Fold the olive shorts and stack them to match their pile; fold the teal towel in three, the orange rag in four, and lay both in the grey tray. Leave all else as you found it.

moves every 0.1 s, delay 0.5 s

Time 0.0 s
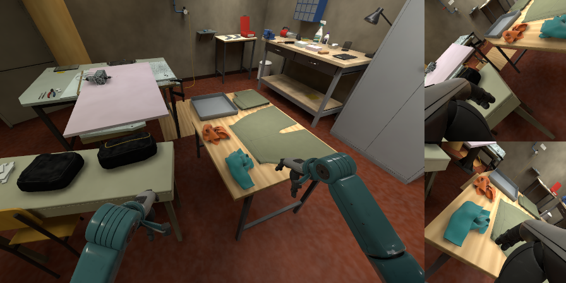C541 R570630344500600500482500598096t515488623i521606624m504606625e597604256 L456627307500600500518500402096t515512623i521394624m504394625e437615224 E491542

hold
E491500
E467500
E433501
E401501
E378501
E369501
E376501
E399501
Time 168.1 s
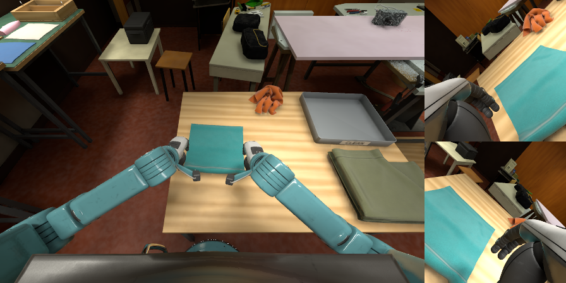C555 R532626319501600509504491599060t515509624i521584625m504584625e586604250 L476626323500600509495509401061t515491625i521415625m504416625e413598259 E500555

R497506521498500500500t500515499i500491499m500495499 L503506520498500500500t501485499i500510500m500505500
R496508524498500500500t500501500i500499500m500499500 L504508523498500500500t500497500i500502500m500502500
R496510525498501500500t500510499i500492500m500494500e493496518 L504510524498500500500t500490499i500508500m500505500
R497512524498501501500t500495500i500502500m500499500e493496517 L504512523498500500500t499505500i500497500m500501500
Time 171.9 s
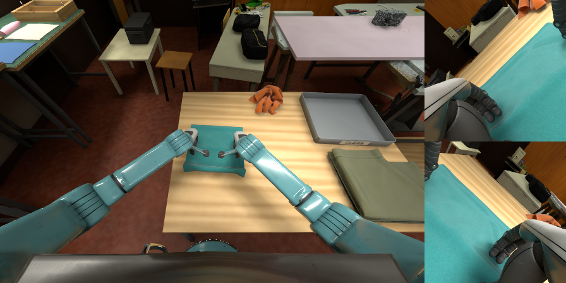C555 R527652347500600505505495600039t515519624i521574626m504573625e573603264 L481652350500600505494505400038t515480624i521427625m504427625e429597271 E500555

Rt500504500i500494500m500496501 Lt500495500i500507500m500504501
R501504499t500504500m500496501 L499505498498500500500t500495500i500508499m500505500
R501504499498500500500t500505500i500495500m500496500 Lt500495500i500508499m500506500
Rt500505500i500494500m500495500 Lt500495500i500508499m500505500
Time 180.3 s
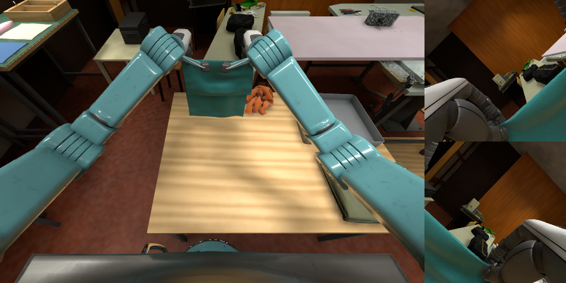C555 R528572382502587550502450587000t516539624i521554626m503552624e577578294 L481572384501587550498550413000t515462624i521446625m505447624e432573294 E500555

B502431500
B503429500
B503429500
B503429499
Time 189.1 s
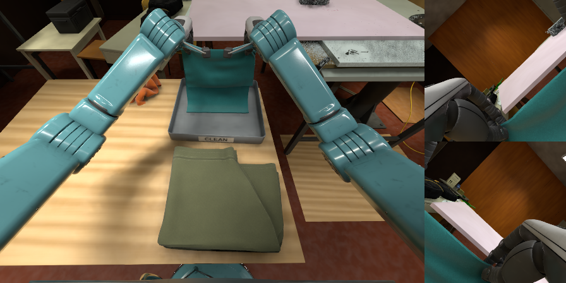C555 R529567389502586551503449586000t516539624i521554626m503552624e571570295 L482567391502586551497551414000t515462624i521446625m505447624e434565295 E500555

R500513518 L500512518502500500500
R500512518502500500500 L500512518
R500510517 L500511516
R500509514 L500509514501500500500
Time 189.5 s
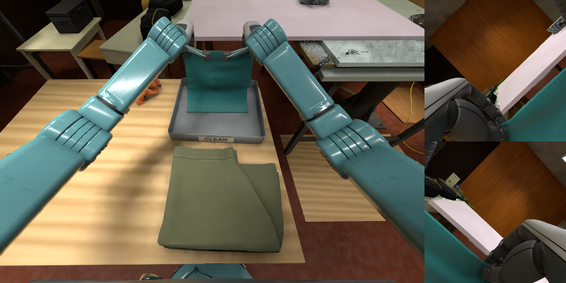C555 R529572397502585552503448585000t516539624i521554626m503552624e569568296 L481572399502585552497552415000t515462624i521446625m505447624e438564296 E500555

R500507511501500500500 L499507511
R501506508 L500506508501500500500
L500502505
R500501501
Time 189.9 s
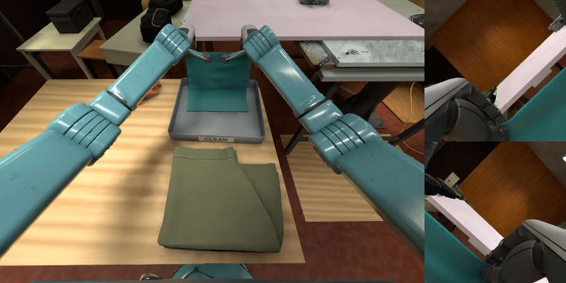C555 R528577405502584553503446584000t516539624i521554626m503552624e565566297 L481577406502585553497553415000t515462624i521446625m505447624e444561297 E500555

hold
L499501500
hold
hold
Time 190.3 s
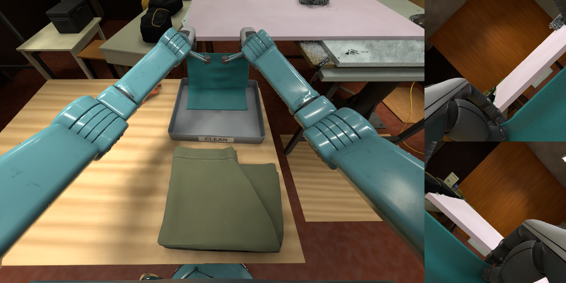C555 R528580408502584554503446584000t516539624i521554626m503552624e562564298 L481580410501584554497554416000t515462624i521446625m505447624e447558298 E500555

hold
R500501497 L500501496
R500503493 L500503492
R500505490499500500500 L500505489499500500500
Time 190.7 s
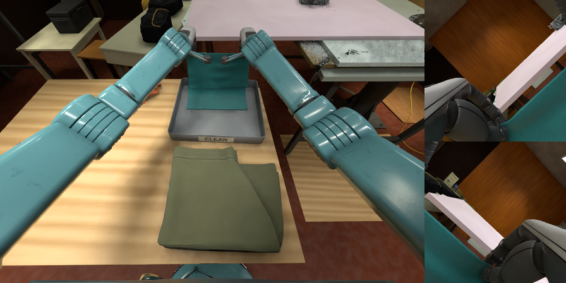C555 R528580408502584554503446584000t516539624i521554626m503552624e562564298 L481580410501584554497554416000t515462624i521446625m505447624e448558298 E500555

R501507488498500500500 L500507487e486511496
R501508487 L500508486498500500500e486511495
R500509486498500500500 L500509486
R500510487 L500509486
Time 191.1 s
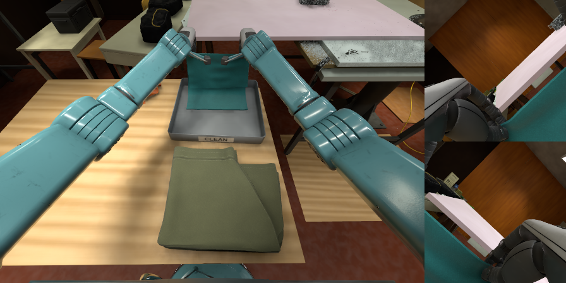C555 R528580407502584554503446584000t516539624i521554626m503552624e563565298 L481580408501584554497554416000t515462624i521446625m505447624e446560297 E500555

R500510487499499500500 L499510487499500500500
R500511487 L500511487
R500510487 L500510487499500500500
R500510488499500500500 L500511487
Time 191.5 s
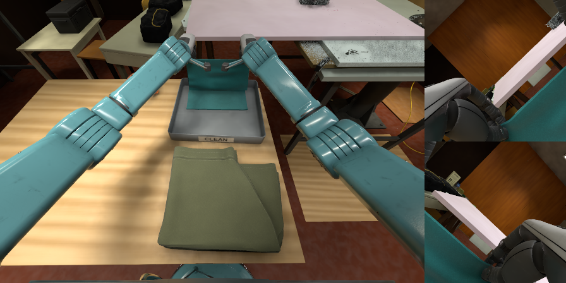C555 R528584401502585552503448585000t516539624i521554626m503552624e566570295 L481584403501585552498552415000t515462624i521446625m505447624e441565295 E500555

R500511488 L500511488
R500512488 L500512488499499500500
R500512488 L499511488
R500512488499500500500 L500511488
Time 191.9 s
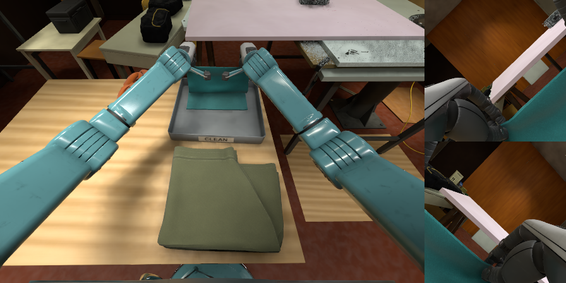C555 R528588396501586551502449586000t516539624i521554626m503552624e569575292 L481588397501586551498551414000t515462624i521446625m505447624e437571293 E500555

R500511489e507507493 L500512488
R500512489 L500512488
R500512489 L499513489
R500513489 L499513489
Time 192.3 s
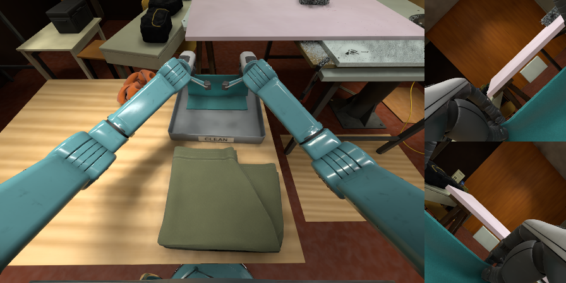C555 R528593390501586551502449586000t516539624i521554626m503552624e571580288 L481593391501586550498550414000t515462624i521446625m505447624e435575289 E500555

R500512490 L500512489
R500513490500499500500 L500513489
R500513490 L500513490
R500513490 L500514490499499500500
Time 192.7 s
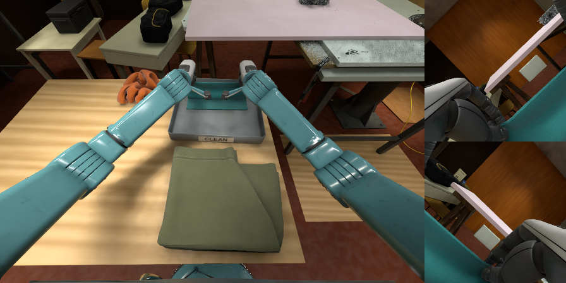C555 R528598386501587550502450587000t516539624i521554626m503552624e573583285 L481598387501586550498550414000t515462624i521446625m505447624e433580286 E500555

R500513490 L500513490
R500514490 L500513490e495506493
R500514491 L499513490
R500513492 L499513491
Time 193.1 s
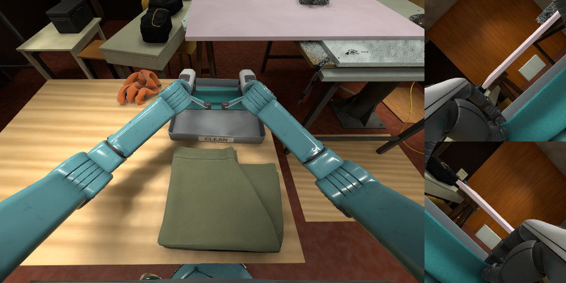C555 R528603382501587550501450587000t516539624i521554626m503552624e575587281 L481603382501586550498550414000t515462624i521446625m505447624e432584282 E500555

R500511493 L500511492
R500508494 L500509494
R500507496 L500507496
R500504498
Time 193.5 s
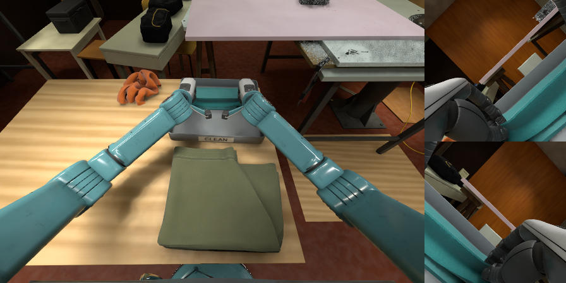C555 R528609377501587550501450587000t516539624i521554626m503552624e576591277 L481609378501587550499550413000t515462624i521446625m505447624e430587279 E500555

hold
L500502500
hold
hold
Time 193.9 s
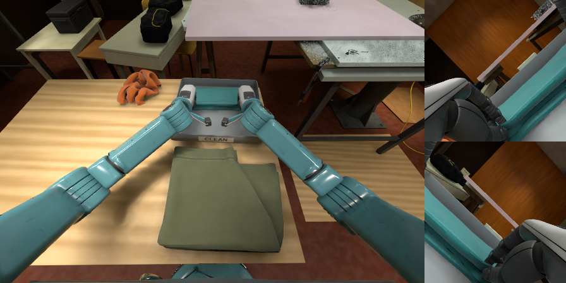C555 R529613375501587550501450587000t516539624i521554626m503552624e576593275 L481612375501587550499550413000t515462624i521446625m505447624e430589277 E500555

R500500498 L500501498
R500500496 L500500496501500500500
R501500494501500500500 L500500494
R501501492502500500500 L500501493501501500500
R500501492502501500500 L499502494502501500500
R500502494e503502496 L499502494
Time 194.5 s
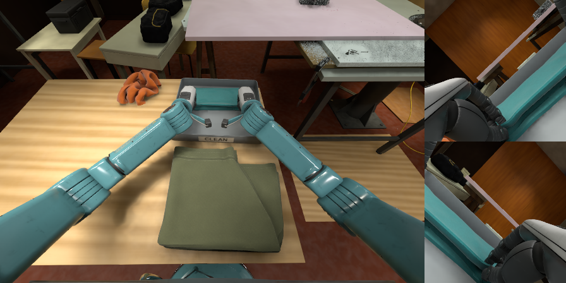C555 R528613374501587550501450587000t516539624i521554626m503552624e576593275 L481613375501587550499550413000t515462624i521446625m505447624e430589277 E500555

R500503495501501500500 L500503496501500500500
R501502496 L500503497
R500502498
hold
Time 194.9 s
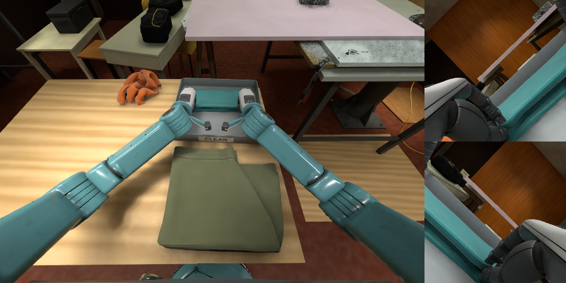C555 R529613372501585552501448585000t516539624i521554626m503552624e577594272 L481613372501585552498552415000t515462624i521446625m505447624e428591275 E500555

hold
R500496502 L500496502
R500490505499500500500 L500490505
R500482509 L500483509499500500500
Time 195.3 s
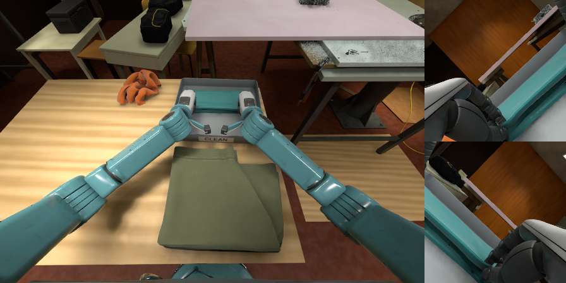C555 R529613370501585553502447585000t516539624i521554626m503552624e578595271 L481613371501585553498553415000t515462624i521446625m505447624e428592273 E500555

R500478512499500500500 L500478512
R500477515 L500477515499500500500e501485516
R500479516 L500478517
R500480517 L500479518
R500480518 L500481518
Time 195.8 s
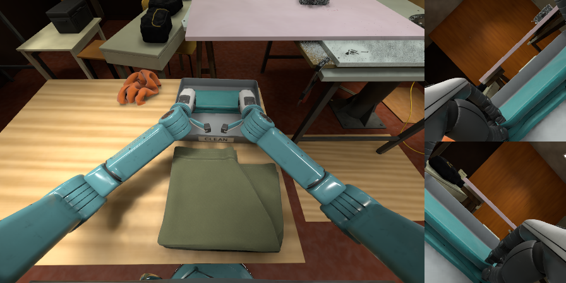C555 R529610371502585552502448585000t516539624i521554626m503552624e578594273 L481610372501585552498552415000t515462624i521446625m505447624e428590275 E500555

R501481520 L500481520500501500500
R501482520 L500482521
R501483520e495483516 L500482521
R500483520e495482515 L500483520501500500500
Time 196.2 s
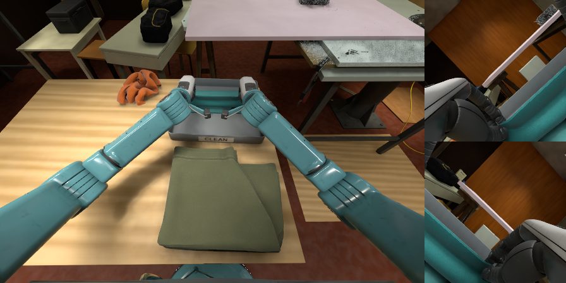C555 R528600378502586551502448586000t516539624i521554626m503552624e576589280 L481600379501586551498551414000t515462624i521446625m505447624e430584282 E500555

R500484521501500500500 L501484521
R501484521 L500485521501500500500
R501485522 L500486522501500500500
R500486522501501500500 L500486523502500500500
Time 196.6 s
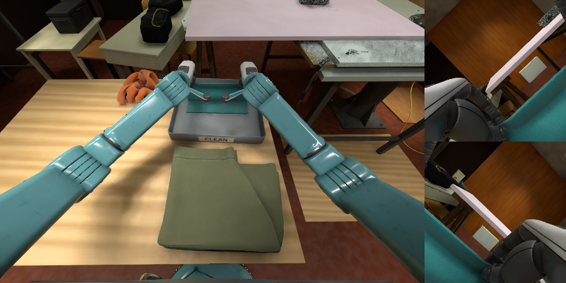C555 R528593386501586551502449586000t516539624i521554626m503552624e573582286 L481594387502586551498551414000t515462624i521446625m505447624e433578288 E500555

R500488523502501500500 L500488523
R500489523503500500500 L500489523502501500500
R500491521 L500491521503501500500
R501492518502500500500 L500493519
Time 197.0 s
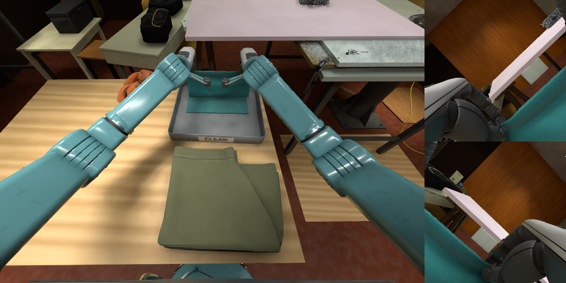C555 R529587395501585552502448585000t516539624i521554626m503552624e569575292 L481587396502586552498552415000t515462624i521446625m505447624e438570293 E500555

R500494515502500500500 L500495515
R500496511 L500495511501500500500
R500498505 L500498506
L500499502501500500500
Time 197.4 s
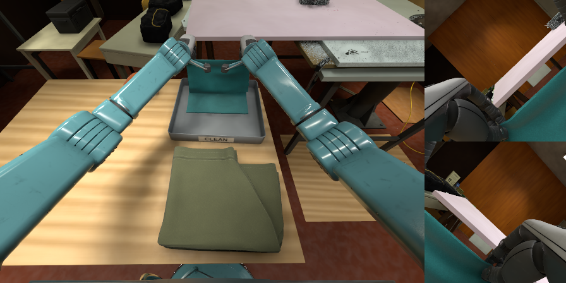C555 R528582404502584554502446584000t516539624i521554626m503552624e564567297 L481582406502584554497554416000t515462624i521446625m505447624e444562297 E500555

L500500500
hold
hold
hold
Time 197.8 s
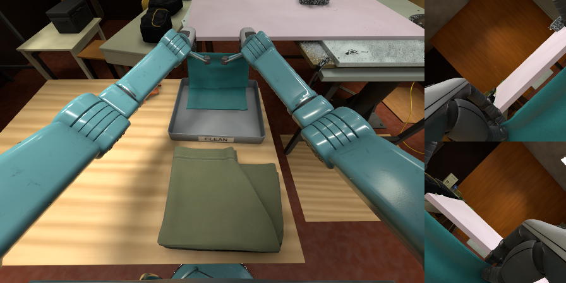C555 R528580410502583555502445583000t516539624i521554626m503552624e560562299 L481580412502583555497555417000t515462624i521446625m505447624e449556299 E500555

hold
hold
hold
hold
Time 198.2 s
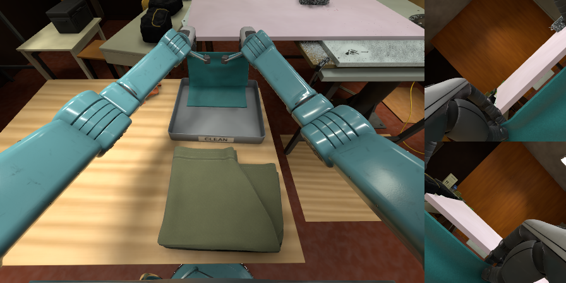C555 R528580410502583555502445583000t516539624i521554626m503552624e560563299 L481580412502583556497556417000t515462624i521446625m505447624e449556299 E500555

hold
R500500501
hold
R500500500
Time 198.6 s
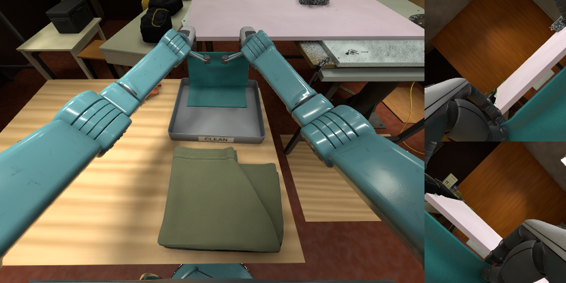C555 R528580410502583555502445583000t516539624i521554626m503552624e560563299 L481580412502583556497556417000t515462624i521446625m505447624e449556299 E500555

hold
R500501499 L500501499
R500503496 L500503496499500500500
R500505493499500500500 L500505492498500500500
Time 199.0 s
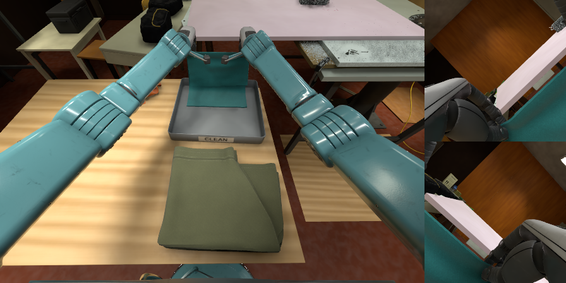C555 R528580410502583555503445583000t516539624i521554626m503552624e560562299 L481580412502583556497556417000t515462624i521446625m505447624e449556299 E500555

R501507490497500500500 L500507489498500500500
R500509488497500500500 L499509487497499500500
R500510487498500500500 L500510487
R500510486498500500500 L500510487498500500500
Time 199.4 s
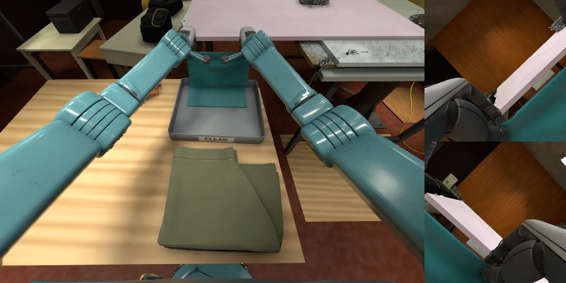C555 R528580410502583555503445583000t516539624i521554626m503552624e561563298 L481580411502583555497555417000t515462624i521446625m505447624e448557298 E500555

R500510486 L500510486e487512495
R500510486499500500500 L499510486
R500510487e510511493 L499511486499500500500
R500510487499500500500 L500511486
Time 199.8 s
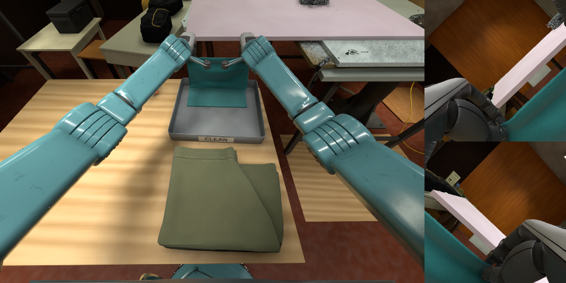C555 R528584404502585552502448585000t516539624i521554626m503552624e563568296 L481584405502585552498552415000t515462624i521446625m505447624e444563296 E500555

R500511487 L500510487
R500510486 L499510487
R500510486499500500500 L500510486499500500500
R500510486 L500510486
